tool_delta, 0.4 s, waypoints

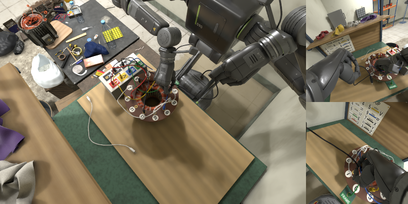R 67 632 315, 28 95 -9, -48 6 -88, 1, tips 17 34 107, 18 56 109, 6 45 63, -10 42 56, -22 42 51. L 174 417 255, -37 91 17, 73 17 66, 0, tips 18 -40 107, 19 -52 108, 7 -45 63, -10 -43 56, -22 -42 51. Base. Camera 832, -2 93 37, 100 2 0

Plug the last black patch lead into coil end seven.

R500500500500500500499t502519489i504484488m500499500r499500501l500500500 L500501499t503482487i504516487m500500500r500500500l500500500 B500500499
